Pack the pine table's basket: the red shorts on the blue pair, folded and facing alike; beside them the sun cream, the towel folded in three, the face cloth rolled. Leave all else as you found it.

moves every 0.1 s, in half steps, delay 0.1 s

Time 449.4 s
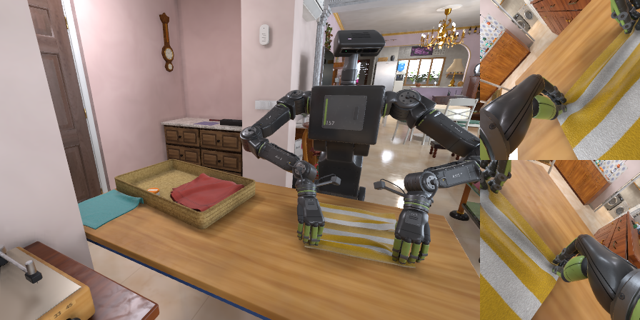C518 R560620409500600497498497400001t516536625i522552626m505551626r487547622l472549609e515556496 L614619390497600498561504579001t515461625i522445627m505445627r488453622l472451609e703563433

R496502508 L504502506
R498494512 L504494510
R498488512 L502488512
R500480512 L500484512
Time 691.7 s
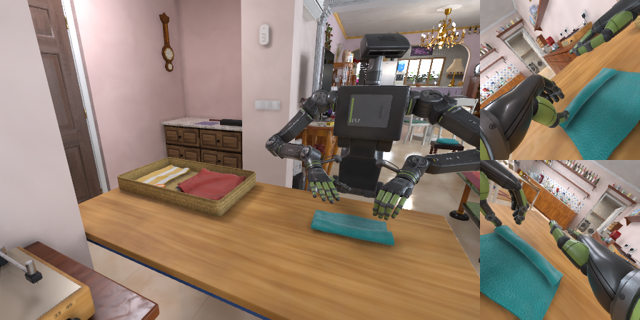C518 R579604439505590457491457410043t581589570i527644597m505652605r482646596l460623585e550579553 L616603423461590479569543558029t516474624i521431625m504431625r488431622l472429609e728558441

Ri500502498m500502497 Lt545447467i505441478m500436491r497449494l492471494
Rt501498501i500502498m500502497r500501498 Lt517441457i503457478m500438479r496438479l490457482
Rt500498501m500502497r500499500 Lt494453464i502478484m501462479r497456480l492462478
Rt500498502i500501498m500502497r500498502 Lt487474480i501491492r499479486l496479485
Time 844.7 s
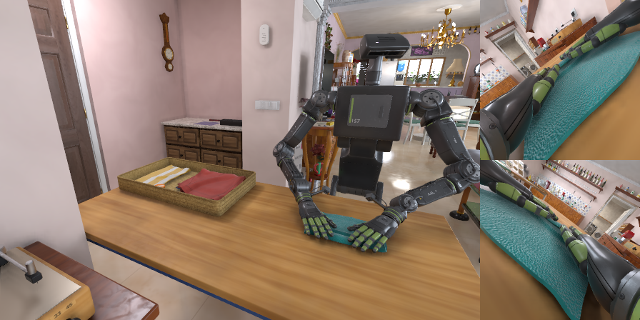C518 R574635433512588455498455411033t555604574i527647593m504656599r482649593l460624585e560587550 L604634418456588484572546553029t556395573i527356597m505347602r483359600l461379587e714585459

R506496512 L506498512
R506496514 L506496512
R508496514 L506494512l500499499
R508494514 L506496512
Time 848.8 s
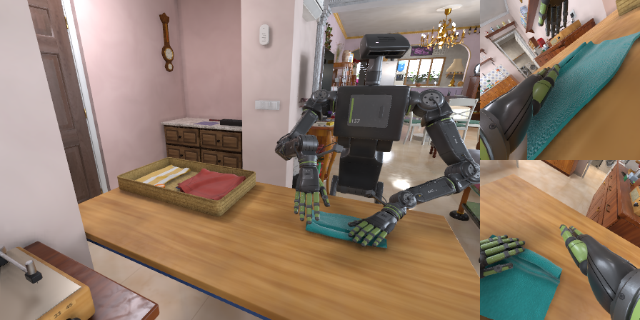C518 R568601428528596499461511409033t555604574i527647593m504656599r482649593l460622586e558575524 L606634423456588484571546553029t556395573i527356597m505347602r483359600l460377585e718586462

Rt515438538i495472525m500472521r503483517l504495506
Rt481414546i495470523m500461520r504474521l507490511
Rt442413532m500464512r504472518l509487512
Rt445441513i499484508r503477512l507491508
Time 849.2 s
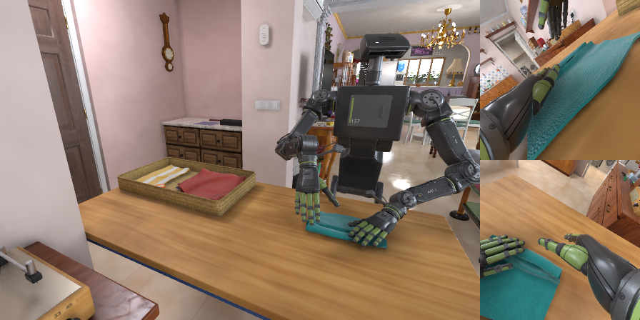C518 R568601428528596499461511409062t573548610i522622616m504628622r485633609l464618592e558575524 L606634423456588484571546553029t556395573i527356597m505347602r483359600l460377585e718586462

Rt469470500r501485506
Rt489488497r500491503l502495504
Rt494506500i500493502m500493500r500490501l501493505
R500502500t495515501i500488502m500487500r500486501l501490505
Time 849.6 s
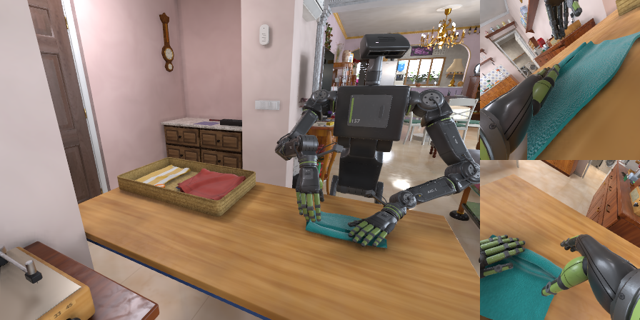C518 R568601428528596499461511409096t520489624i521607624m504607626r487609621l471606601e558575524 L606634423456588484571546553029t556395573i527356597m505347602r483359600l460377585e718586462

R500506498502502500500i500487501r500487500
R500508498t499511500i500489500m500489500r500487500l501489504
R500508498502500500500t500510500i500490500m500489500r500488500l500487502
R500508498502500498500t500510500i500489500m500488500r500487500l500487501
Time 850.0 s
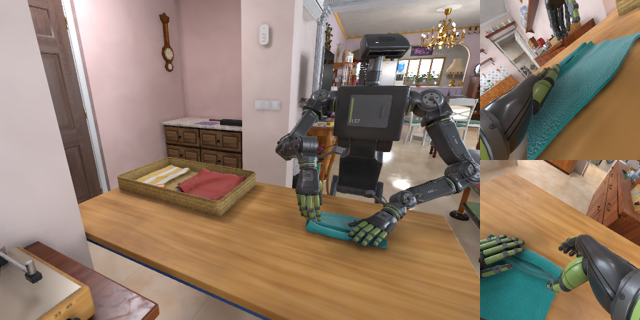C518 R568602427528596500460512409073t515505625i521592626m504594626r487593621l473591608e559575523 L606634423456588484571546553029t556395573i527356597m505347602r483359600l460377585e718586462

R500508498t500511500i500489500m500488500r500488500
R500508498502502500500t500509500i500490500m500488500r500488500l500492499
R500510498t500508500i500490500m500489500r500495500l500496500
R500508496502500500500t500502499i500497499m500498499r500495500l500497500
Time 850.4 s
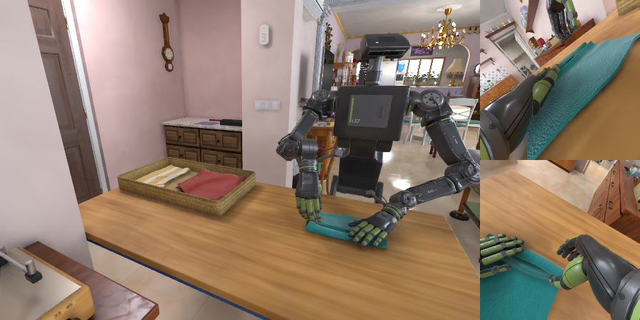C518 R567605426529596501460513409047t515517625i521579626m504578626r487577621l473577609e559575522 L606634423456588484571546553029t556395573i527356597m505347602r483359600l460377585e718586462

R500508498502500498500t500502500i500496500m500497500l500499500
R500508498t500503499i500497499m500498499
R500508498502500500500t500509498i500494499m500496499
R500508496502500500500t500502500i500499500m500499500
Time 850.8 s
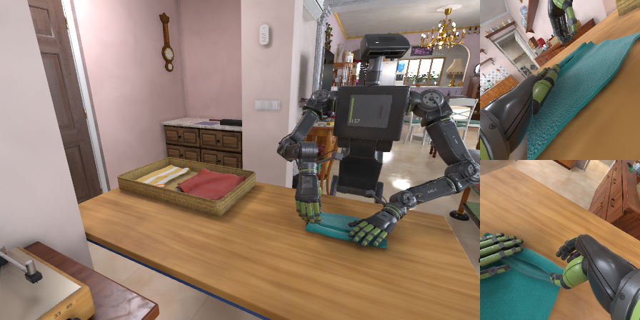C518 R567607426530595503459515410037t515521624i521572625m504573625r487572621l473574609e560575521 L606634423456588484571546553029t556395573i527356597m505347602r483359600l460377585e718586462

R500508496502502500500t500505499i500497500m500499500
R500508498t500499501i500501501m500500501
R500508498t500497500i500501500
R500508498502500498500t500496501
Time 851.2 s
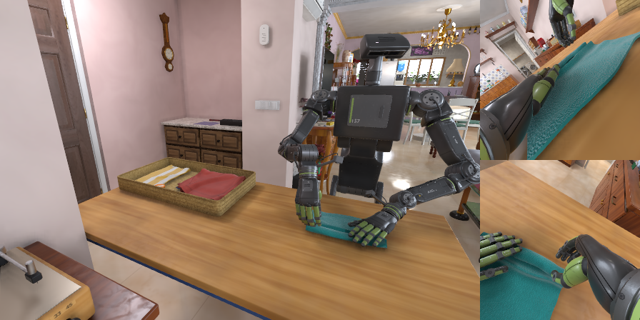C518 R567609424530595504459517410029t515526623i521569625m504571625r487572621l473574609e561575520 L606634423456588484571546553029t556395573i527356597m505347602r483359600l460377585e718586462

R500508498
R500508498502500498500
R500512502504500498500
R502512504
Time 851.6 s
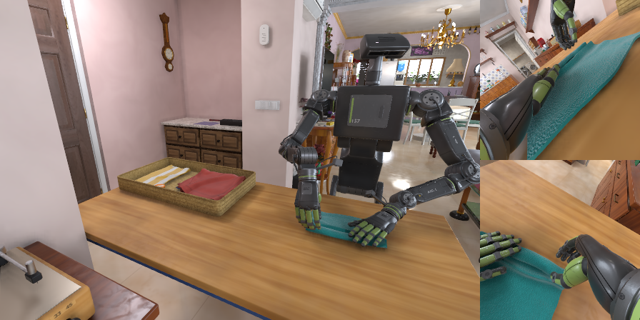C518 R567612424531595505459519411034t515522624i521571625m504571626r487572621l473574609e562575519 L606634423456588484571546553029t556395573i527356597m505347602r483359600l460377585e718586462

R502514504504500500500
R502514504504500500500
R500512502504500498500
R500514502
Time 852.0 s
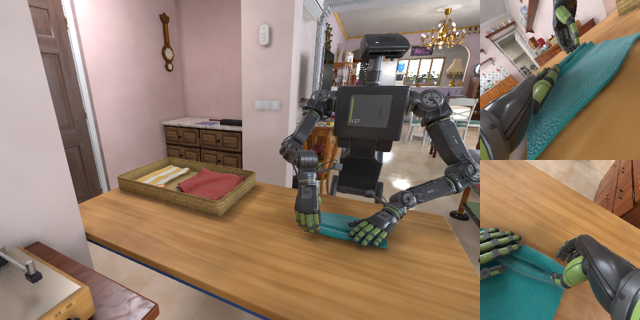C518 R567615424532594508459522411034t515522624i521571625m504571626r487572621l473574609e563575518 L606634423456588484571546553029t556395573i527356597m505347602r483359600l460377585e718586462

R502510502502500498500
R502506504
hold
hold
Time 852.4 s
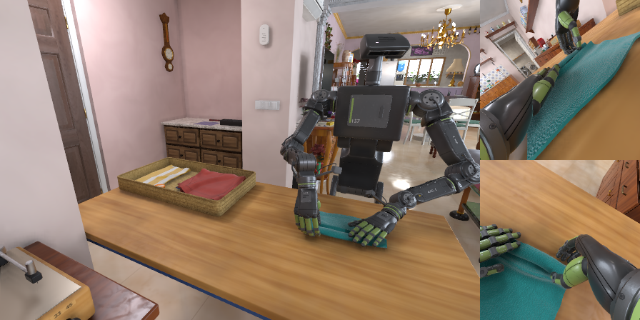C518 R567618424533594510460524412034t515522624i521571625m504571626r487572621l473574609e563575518 L606634423456588484571546553029t556395573i527356597m505347602r483359600l460377585e718586462

hold
hold
R500498502
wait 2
R500498504504500500500t500505500i500496500m500495500r500495500l500495500
R502498504506500498500
R504498504506500498500t500505500i500496500m500494500r500495500l500495500
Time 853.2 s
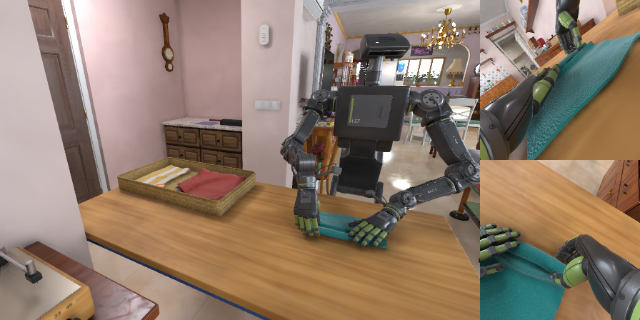C518 R567618425534593512460526412030t515524624i521569625m504569626r487570621l473572609e563575517 L606634423456588484571546553029t556395573i527356597m505347602r483359600l460377585e718586462

R502498504506500498500t500505500i500496500m500495500r500495500l500495500
R502496504506500498500i500496500
R502496504506500496500t500501499i499500500m500499499r500494500l500494500
R502498504506500496500t500502499i500499500m500498499r500494500l500494500
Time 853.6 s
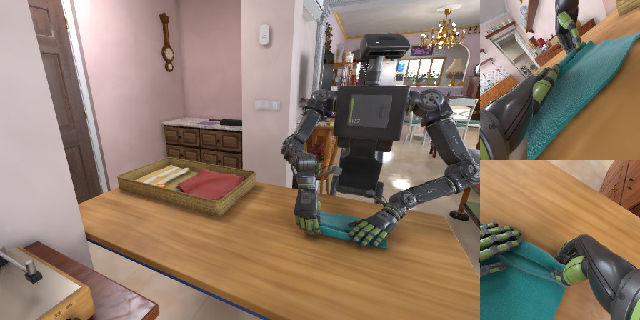C518 R568618425535592516460530413019t515530624i521564625m504563626r487564621l472566609e564574516 L606634423456588484571546553029t556395573i527356597m505347602r483359600l460377585e718586462

R502500506506500498500t500502500
R502498504
hold
Rt500501500i500499500r500499500
Rt500502499m500499500l500499500
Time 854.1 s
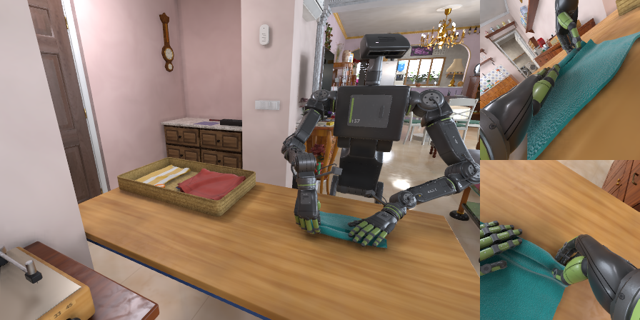C518 R568618426537591519461534414016t515532624i521564625m505561625r487558621l472560609e564573514 L606634423456588484571546553029t556395573i527356597m505347602r483359600l460377585e718586462

Rr500499500 L500496502
Rt500501500 L500486500
Rt500499500r500499500 L502474500
L502470502
L500468500l500499499
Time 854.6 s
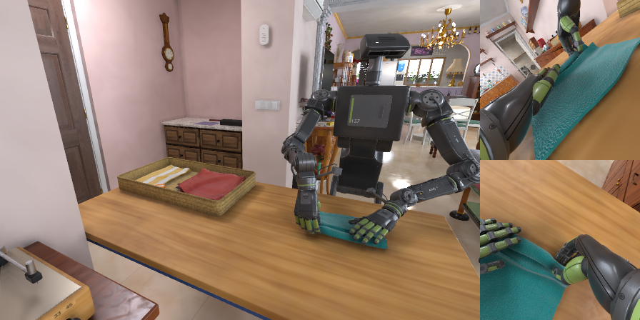C518 R568618426537591519461534414014t516533624i521563625m505561625r487557621l472559609e564573514 L606630423456588484571546553029t556395573i527356597m505347602r483359600l460377585e718585461

L500462492506496496500
L500472492508494496500
Rt500501500
hold
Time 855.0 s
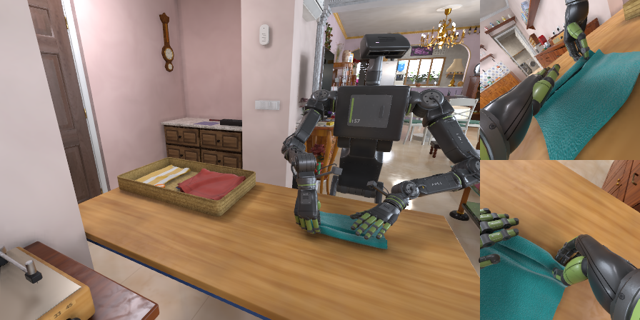C518 R568618426537591519461534414015t516532624i521563625m505561625r487557621l472559609e564573514 L606625422458589486571542556029t556395573i527356597m505347602r483359600l460376584e719581457

hold
L502486496504496498500
L502470488510492494500
Rt500499500 L500460484514492492500
L500458484516492492500
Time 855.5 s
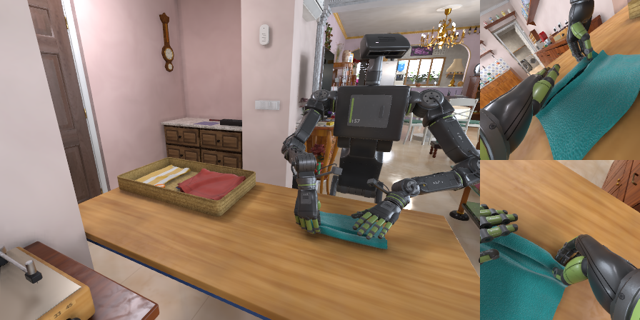C518 R568618426537591519461534414014t516533624i521563625m505561625r487557621l472559609e564573514 L607622421460591488570539560029t556395573i527356597m505347602r483359600l460376584e718580454

L502458484516490492500
L502458486514490490500
Rt500501500 L500462486516490490500l500500499
L494466486518488490500
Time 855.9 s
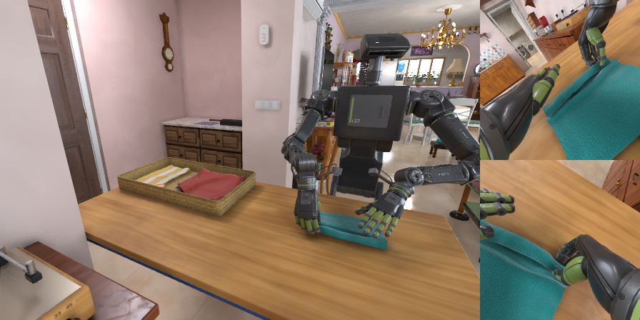C518 R568618426537591519461534414015t515532624i521563625m505561625r487557621l472559609e564573514 L607614417467594496567527569029t556395573i527356597m505347602r483359600l460376584e716573448

L492468486520486488500
L492468486520486488500l500499499
L492468486520486488500l500499499e464470476
Rt500499500 L494470486520486488500
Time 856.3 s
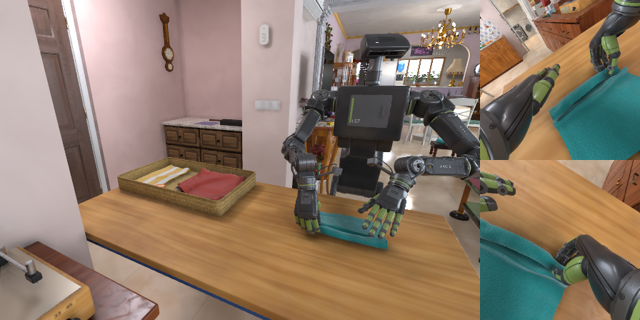C518 R568618426537591519461534414014t516533624i521563625m505561625r487557621l472559609e564573514 L606607414475596507562510578029t556395573i527356597m505347602r483359600l460378586e710568443

L494470486520486488500
L494470486520486490500
L494476490514492492500
Rt500501500
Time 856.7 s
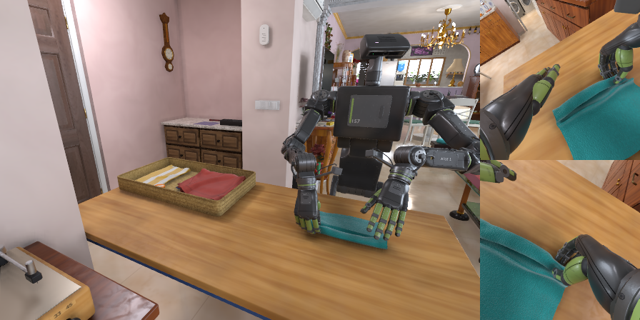C518 R568618426537591519461534414015t515532624i521563625m505561625r487557621l472559609e564573514 L605601411482596520553493584029t556395573i527356597m505347602r483359600l460377585e702562439

hold
hold
hold
Lt506504503i499503504m500501501
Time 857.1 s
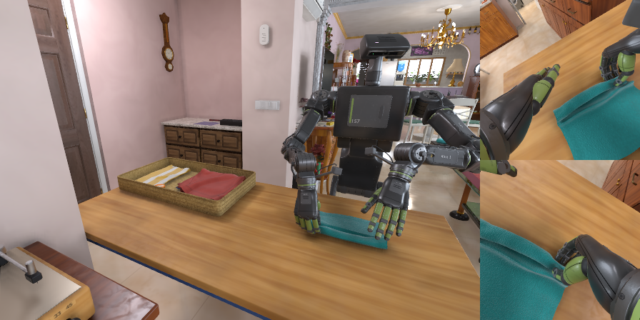C518 R568618426537591519461534414014t516533624i521563625m505561625r487557621l472559609e564573514 L604600411483596522552490585029t556395573i527356597m505347602r483359600l460377585e700561439

Lt519521513i498511511m500509508r501503503
Lt520550532i496525521m499520516r502511510l502504505
Lt497577544i495532522m499530517r504525517l506509510
Lt453591539m500533513r504527517l508512512
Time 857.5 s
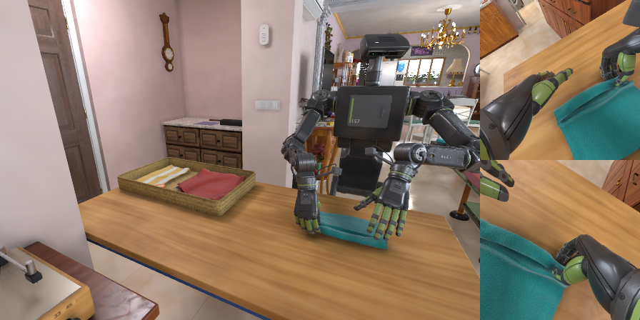C518 R568618426537591519461534414014t516533624i521563625m505561625r487557621l472559609e564573514 L604600411483596522552490585044t576426594i524373613m504361614r484365607l462379588e700561439

Lt444567522i498515507m500527508r503521511l509513511
Lt457537505i500506503r501512505
Lt483519497l503506504
Lt491509498l501503502
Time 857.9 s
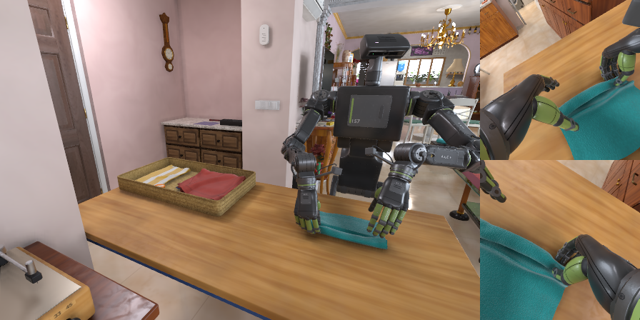C518 R568618426537591519461534414014t516533624i521563625m505561625r487557621l472559609e564573514 L604600411483596522552490585096t522505625i521393624m504392625r487392621l471393601e700561439

Ll501502501
Rt500499500 Lt496495501i500504501m500504500r500504500l501503502
L500502502502498500500t498488501i500512501m500512500r500512500l501509505
L498506500t499486501i500513501m500512500r500512500
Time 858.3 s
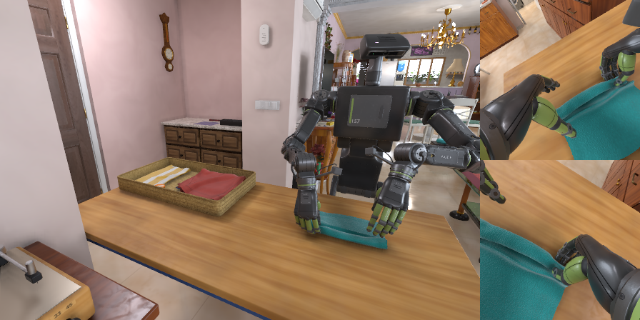C518 R568618426537591519461534414015t516532624i521563625m505561625r487557621l472559609e564573514 L604600410483596522552490585096t516509624i521397625m504396625r487395622l472397603e700561439

L496508498t500489500i500512500m500512500r500512500
Rt500501500 L494508496502500498500t500489500i500512500m500512500r500512500l500510503
L496508496t500489500i500512500m500512500r500512500l500511503
L496508498t500488500i500512500m500512500r500512500l500510502
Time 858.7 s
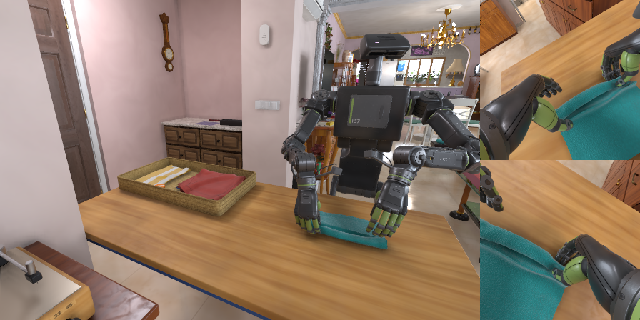C518 R568618426537591519461534414015t516532624i521563625m505561625r487557621l472559609e564573514 L603603410484596524551487585065t515493625i521414625m504412625r487412622l472409608e699561439

L496508498502498500500t500490500i500512500m500512500r500512500l500513500
L496508498t500491500i500505500m500511500r500511500l500512500
Rt500499500 L496508498502500498500t500498500i500505500m500505500r500505500l500504500
L496510498502500498500t500497500i500503500m500504500r500503500l500503500
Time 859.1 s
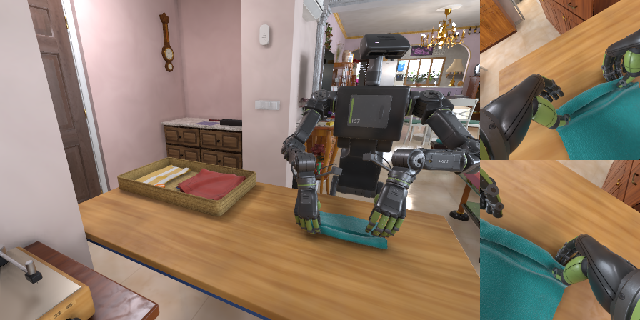C518 R568618426537591519461534414014t516533624i521563625m505561625r487557621l472559609e564573514 L602605409484596525551486585040t515481625i521426625m504426625r487426622l472424609e697562439

L496508498t500500499i500501500m500501500
L496508498t500494499i500503500m500502500
Rt500501500 L496508498502498498500t500499500i500501500
L496508496t500494499i500504499m500502499
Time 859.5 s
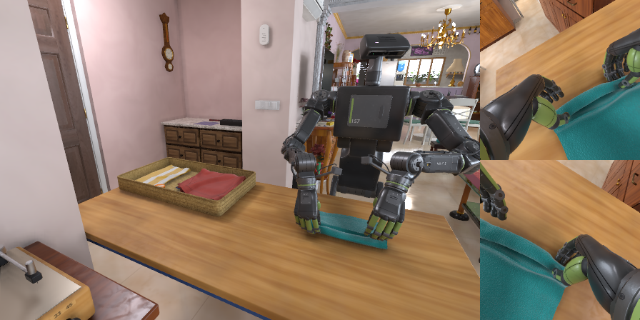C518 R568618426537591519461534414015t515532624i521563625m505561625r487557621l472559609e564573514 L601607408485595526551485585034t515478624i521429626m504429625r487428622l472426609e695562440

L496508496502500500500t500501500i500499500m500499500
L496508498502500500500i500499500m500499500
L496508498t500502501
L496508498502500498500
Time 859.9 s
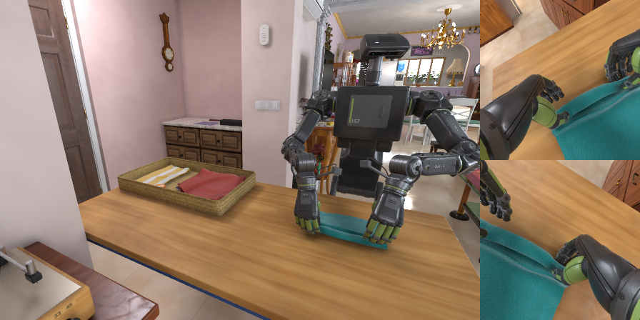C518 R568618426537591519461534414014t516532624i521563625m505561625r487557621l472559609e564573514 L600610407486595528550483585034t515477624i521429625m504428625r487428622l472426609e692562440

Rt500499500 L498510500
L500512502502500498500
L502514504
L504512504502500500500
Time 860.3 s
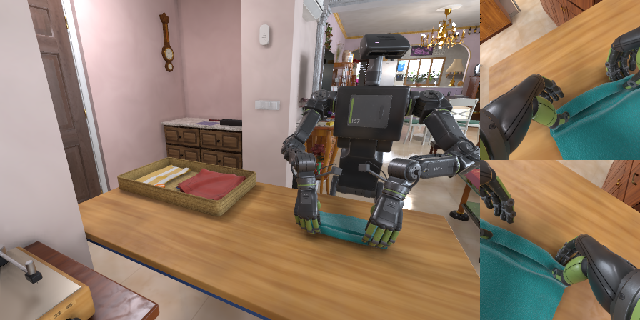C518 R568618426537591519461534414015t515532624i521563625m505561625r487557621l472559609e564573514 L599612407487595529550481585034t515478625i521429625m504428625r487428622l472426609e690562441

Rt500501500 L504512504504500498500
L502512504
L502512504502498498500
L502512504
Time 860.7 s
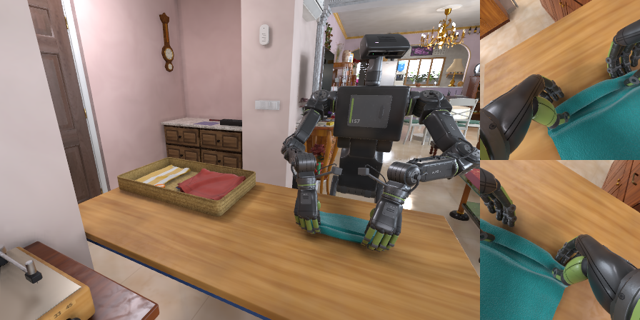C518 R568618426537591519461534414015t516532624i521563625m505561625r487557621l472559609e564573514 L600616407488594531549478584034t515478625i521429625m504428625r487428622l472426609e690563441

L502508504502500500500
hold
Rt500499500
hold
Lt500495500i500503500m500503500r500504500l500504500
Lt500494500i500505500m500505500r500505500l500505500
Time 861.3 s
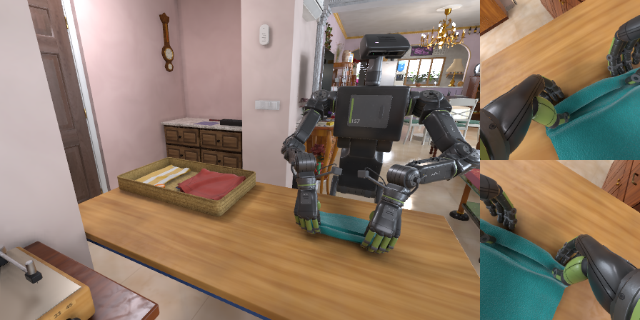C518 R568618426537591519461534414015t515532624i521563625m505561625r487557621l472559609e564573514 L600617407488594532549477584034t515478625i521429625m504428625r487428622l472426609e689564442

Rt500501500 L502496504t500494500r500505500l500505500
L504496506t500496500i500505500m500505500r500505500l500505500
Lt500498499i500501500m500501500r500505500l500505500
L504498504500502498500t500497499i500501500r500505500l500505500
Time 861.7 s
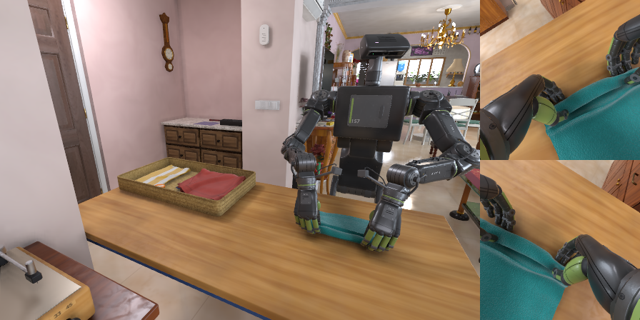C518 R568618426537591519461534414015t515532624i521563625m505561625r487557621l472559609e564573514 L600617408489594532549477584023t515471625i521434625m504434625r487434622l472432609e690564442

L504496506t500497499i500501500m500500499r500504500l500504500
Lm500501500
Rt500499500 L502498504
L502498504
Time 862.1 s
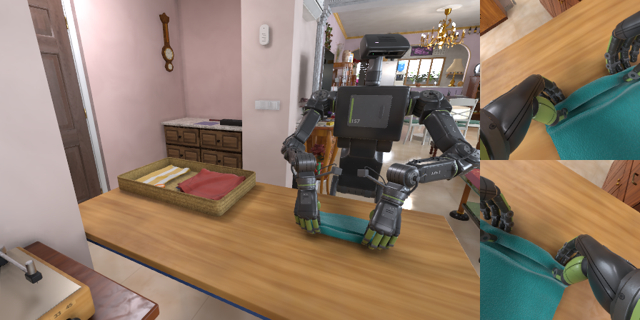C518 R568618426537591519461534414015t516532624i521563625m505561625r487557621l472559609e564573514 L601617409490594533549476584019t515468624i521436625m504434625r487439622l472437609e690564442

hold
Lr500501500
Rt500501500
hold
R502496504490500504500 L504496502494500504500t500499500
R502492504478500510500 L504494502488500508500
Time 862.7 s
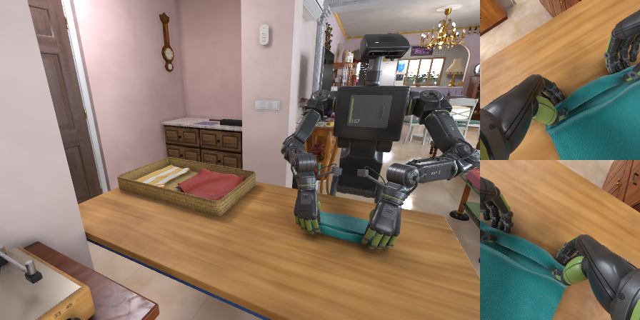C518 R568618426537591519461534414015t515532624i521563625m505561625r487557621l472559609e564573514 L601617409490594533549476584018t515468624i521436625m504435625r487440622l472437609e690564442

R502490506472500512500 L504492504484500510500i500501500l501501500e526506500
R504490506470500512500 L504490504482500512500e526506502
R502492504470500512500t500499500 L504492502480498512500m500501500e526512506
R500492502472500512500 L502494500478498514500e526516508
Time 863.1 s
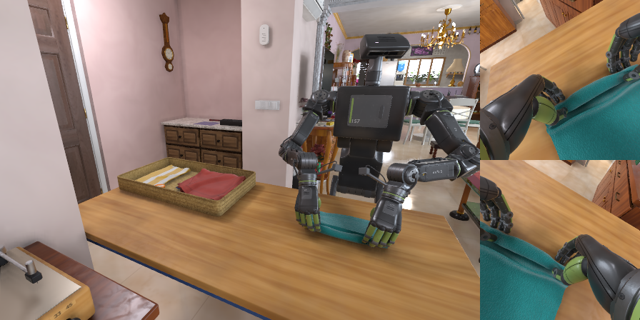C518 R568617426529596502459514410015t516532624i521563625m505561625r487557621l472559609e562579524 L601616409483596522551489586017t516467624i521436625m504435625r487440622l473438609e696566442

R500494500472500512500 L500494500474500514500r500501500
R500492500472500512500 L500492500474500514500t500499500
R500494502472500512500 L500492500474500514500t499503501m500501500r500496500l500496500
R502494500472500512500t500501500 L500494500474500516500
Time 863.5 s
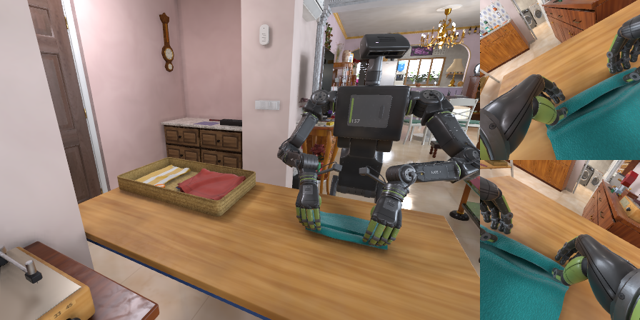C518 R567615425520596481459491409016t515531624i521563625m505561625r487557621l472559609e563584532 L601615408473596505550510586016t516467624i521437625m504436625r487441622l473438609e702570444

R502496500480500508500t500499500m499502500r500506500l500506500 L502496500482500510500
L502498500494500504500t500501500
hold
Rr500502500
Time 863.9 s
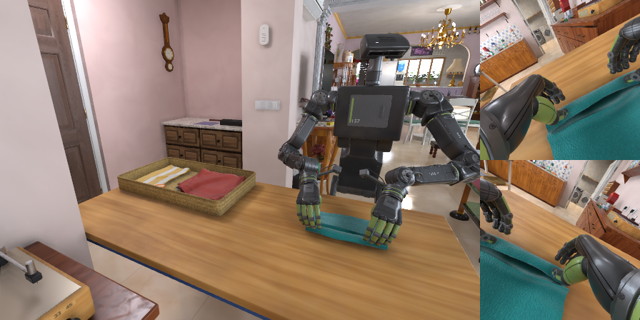C518 R567614424514594468460475412017t515531624i521563625m504562625r487561621l472564609e564587538 L601614407465594493549525584018t515470624i521437625m504437625r487437622l473435609e705573447

hold
R500498502496500502500 L502498502496500502500
R500496500486500506500 L500498500486500508500
R500498500478500510500 L500498500478500512500
